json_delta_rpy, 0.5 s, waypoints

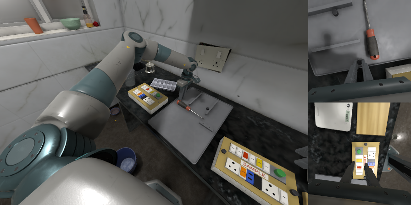R 466 -290 1036, 1 7 -100, -97 23 0, 37. L 722 189 860, 0 0 -100, -96 27 0, 17. Base. Camera 124 44 1388, 59 39 -71, 55 -84 0

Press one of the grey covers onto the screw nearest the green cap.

{"right": {"position": {"x": -0.1, "y": 0.0, "z": 0.0}, "rotation": {"roll": -0.1, "pitch": 0.0, "yaw": 0.0}}, "left": {"position": {"x": -36.7, "y": 20.5, "z": 75.3}, "rotation": {"roll": 0.1, "pitch": -0.2, "yaw": 1.0}, "grip": 0.00}, "base": {"forward": -0.1, "left": 0.0, "turn_left": 0.0}}
